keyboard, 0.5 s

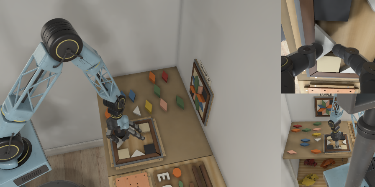R -157 1319 822, 2 99 -14, 98 1 19, 15, tips 0 -21 176, 30 111 167, 0 17 179, -30 117 164. Base. Camera 1376, -3 76 65, 100 4 0

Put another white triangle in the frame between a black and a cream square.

> a1 f3 x15
